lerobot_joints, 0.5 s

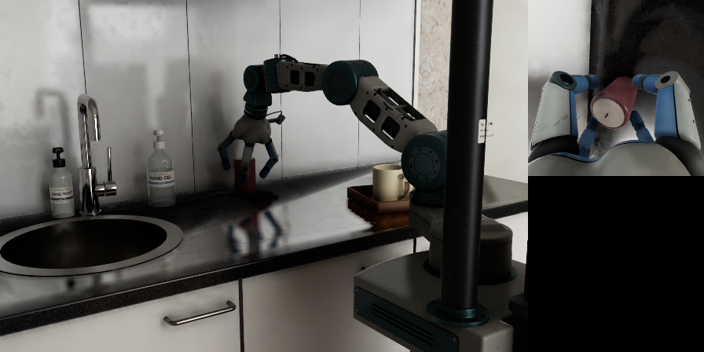R joints 26 -40 49 48 8 64 -139, 793 41 967, 34 2 -94, -77 58 -27, 78, tips 0 -49 157, 49 0 158, 0 48 158, -50 0 157. Torso joints 552. Camera -636 831 1286, 84 -50 -20, -51 -86 -2
{"j1.pos": 26.4, "j2.pos": -40.1, "j3.pos": 48.5, "j4.pos": 48.1, "j5.pos": 8.1, "j6.pos": 63.7, "j7.pos": -139.1, "grip.pos": 49, "thumb_x.pos": 0.0, "thumb_y.pos": -48.8, "thumb_z.pos": 157.5, "index_x.pos": 49.0, "index_y.pos": 0.0, "index_z.pos": 157.8, "middle_x.pos": 0.0, "middle_y.pos": 48.1, "middle_z.pos": 158.0, "ring_x.pos": -49.5, "ring_y.pos": 0.0, "ring_z.pos": 157.3, "t1.pos": 552.1}

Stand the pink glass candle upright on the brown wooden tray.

{"j1.pos": 26.4, "j2.pos": -40.1, "j3.pos": 48.5, "j4.pos": 48.1, "j5.pos": 8.1, "j6.pos": 63.7, "j7.pos": -139.1, "grip.pos": 37, "thumb_x.pos": 0.0, "thumb_y.pos": -39.5, "thumb_z.pos": 157.5, "index_x.pos": 39.4, "index_y.pos": 0.0, "index_z.pos": 157.5, "middle_x.pos": 0.0, "middle_y.pos": 37.4, "middle_z.pos": 157.9, "ring_x.pos": -40.6, "ring_y.pos": 0.0, "ring_z.pos": 157.3, "t1.pos": 552.1}
